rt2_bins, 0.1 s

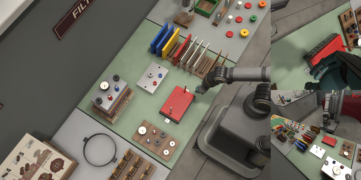R 348 84 897, 36 -51 -78, 11 86 -51, 15, tips 13 26 104, 18 54 105, 4 53 105. Base. Camera 220 682 2215, 28 -28 -92, -83 -56 -8

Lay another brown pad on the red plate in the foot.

0 129 123 131 146 130 107 207 128 128 128 128 128 128 128 128 128 128 128 128
